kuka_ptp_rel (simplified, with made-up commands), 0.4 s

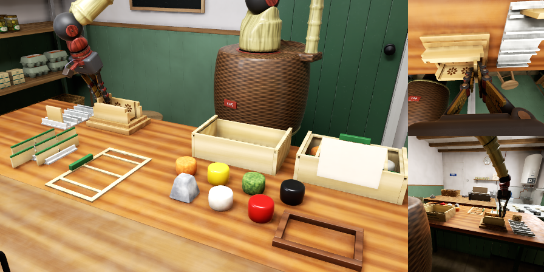R joints 20 33 54 42 -15 71 149, 579 -276 97, -39 -12 -91, 31 -95 -1, 7. Torso joints 352. Base. Camera 1177 797 472, -66 -63 -41, -69 72 0

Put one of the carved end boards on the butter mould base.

PTP_REL {A1 0.03, A2 1.59, A3 -0.07, A4 -0.59, A5 -0.10, A6 -0.90, A7 0.23}
GRIP(0.1)
